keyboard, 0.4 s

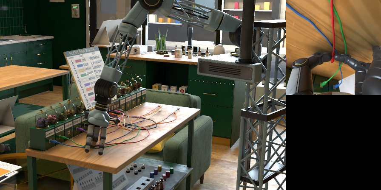R -227 685 1942, -23 97 -10, 18 -6 -98, 5, tips 0 -16 157, 30 118 162, 0 12 158, -30 119 162. Base. Camera 1569, 0 22 98, 100 -2 0

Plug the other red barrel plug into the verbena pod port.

> r19 x5 thumb 0 3 -1 index 0 -4 3 middle 0 -5 -3 ring 0 -5 4
